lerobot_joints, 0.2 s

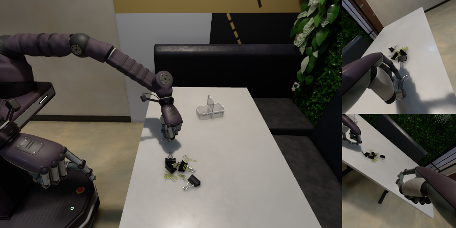R joints 17 8 -15 125 -132 -9 96, 539 -401 217, 0 0 -100, 100 0 0, 0, tips 35 89 106, 29 118 141, 6 32 67, -9 29 61, -21 30 56. L joints -10 83 -24 45 -124 -50 92, 771 -36 28, -9 -10 -99, -48 88 -5, 0, tips 17 -30 122, 17 -51 123, 7 -36 72, -9 -34 63, -22 -34 56. Torso joints 521. Camera 827 -711 634, -4 82 -57, 100 4 -1
{"right_j1.pos": 17.4, "right_j2.pos": 8.2, "right_j3.pos": -15.1, "right_j4.pos": 124.6, "right_j5.pos": -131.8, "right_j6.pos": -9.3, "right_j7.pos": 96.4, "right_grip.pos": 0, "right_thumb_x.pos": 34.7, "right_thumb_y.pos": 89.0, "right_thumb_z.pos": 105.6, "right_index_x.pos": 29.5, "right_index_y.pos": 117.6, "right_index_z.pos": 140.5, "right_middle_x.pos": 5.6, "right_middle_y.pos": 31.6, "right_middle_z.pos": 67.0, "right_ring_x.pos": -8.5, "right_ring_y.pos": 28.9, "right_ring_z.pos": 61.0, "right_little_x.pos": -21.0, "right_little_y.pos": 30.1, "right_little_z.pos": 55.9, "left_j1.pos": -10.1, "left_j2.pos": 82.5, "left_j3.pos": -24.2, "left_j4.pos": 45.2, "left_j5.pos": -123.8, "left_j6.pos": -50.0, "left_j7.pos": 91.8, "left_grip.pos": 0, "left_thumb_x.pos": 16.7, "left_thumb_y.pos": -29.8, "left_thumb_z.pos": 121.7, "left_index_x.pos": 17.0, "left_index_y.pos": -50.8, "left_index_z.pos": 123.1, "left_middle_x.pos": 6.7, "left_middle_y.pos": -35.5, "left_middle_z.pos": 71.7, "left_ring_x.pos": -8.6, "left_ring_y.pos": -34.2, "left_ring_z.pos": 62.6, "left_little_x.pos": -22.3, "left_little_y.pos": -33.5, "left_little_z.pos": 56.0, "t1.pos": 521.2}

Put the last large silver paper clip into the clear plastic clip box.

{"right_j1.pos": 17.4, "right_j2.pos": 8.2, "right_j3.pos": -15.0, "right_j4.pos": 124.7, "right_j5.pos": -131.7, "right_j6.pos": -9.3, "right_j7.pos": 96.3, "right_grip.pos": 0, "right_thumb_x.pos": 34.6, "right_thumb_y.pos": 89.4, "right_thumb_z.pos": 105.2, "right_index_x.pos": 29.4, "right_index_y.pos": 117.5, "right_index_z.pos": 140.5, "right_middle_x.pos": 5.7, "right_middle_y.pos": 31.4, "right_middle_z.pos": 67.2, "right_ring_x.pos": -8.5, "right_ring_y.pos": 28.9, "right_ring_z.pos": 61.0, "right_little_x.pos": -21.2, "right_little_y.pos": 30.1, "right_little_z.pos": 56.7, "left_j1.pos": -10.1, "left_j2.pos": 80.7, "left_j3.pos": -24.7, "left_j4.pos": 46.2, "left_j5.pos": -124.0, "left_j6.pos": -49.7, "left_j7.pos": 91.7, "left_grip.pos": 0, "left_thumb_x.pos": 16.8, "left_thumb_y.pos": -31.3, "left_thumb_z.pos": 121.0, "left_index_x.pos": 17.5, "left_index_y.pos": -47.7, "left_index_z.pos": 121.6, "left_middle_x.pos": 6.7, "left_middle_y.pos": -35.7, "left_middle_z.pos": 72.0, "left_ring_x.pos": -8.6, "left_ring_y.pos": -34.5, "left_ring_z.pos": 62.6, "left_little_x.pos": -22.3, "left_little_y.pos": -33.4, "left_little_z.pos": 56.2, "t1.pos": 521.3}
